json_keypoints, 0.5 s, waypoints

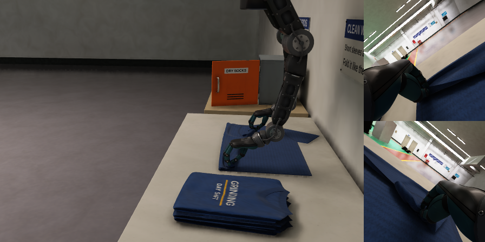R -16 -249 828, 35 1 -94, 94 3 35, 0, tips 15 45 122, 21 58 125, 4 57 124, -12 56 122. L 91 228 826, 35 1 -94, -94 -1 -35, 0, tips 16 -44 122, 21 -58 125, 4 -56 124, -12 -55 122. Base. Camera 59 1694 1419, 16 -95 -27, -99 -16 0
{"right": {"points": [-57.3, -249.8, 940.0, -24.9, -249.1, 824.0, -6.2, -248.6, 831.0], "thumb": [15.3, 44.6, 121.9], "index": [21.1, 58.2, 124.8], "middle": [4.3, 56.6, 124.0], "ring": [-12.4, 55.7, 121.6]}, "left": {"points": [49.0, 227.3, 938.7, 81.6, 228.2, 822.8, 100.3, 228.5, 829.8], "thumb": [16.1, -43.5, 122.4], "index": [20.9, -58.1, 125.1], "middle": [4.3, -56.1, 123.9], "ring": [-12.4, -55.4, 121.8]}, "base": [0.0, 0.0, 0.000]}

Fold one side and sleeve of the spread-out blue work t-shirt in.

{"right": {"points": [-58.2, -249.4, 944.6, -47.0, -249.6, 823.0, -3.2, -248.4, 835.5], "thumb": [15.1, 26.8, 124.2], "index": [21.0, 67.0, 125.5], "middle": [4.0, 67.3, 125.5], "ring": [-12.4, 68.1, 121.5]}, "left": {"points": [47.8, 227.2, 944.2, 59.9, 228.2, 822.6, 103.8, 228.7, 835.6], "thumb": [15.0, -26.0, 124.4], "index": [20.9, -67.7, 125.2], "middle": [4.3, -67.8, 125.2], "ring": [-12.4, -67.9, 121.7]}, "base": [0.0, 0.2, 0.000]}
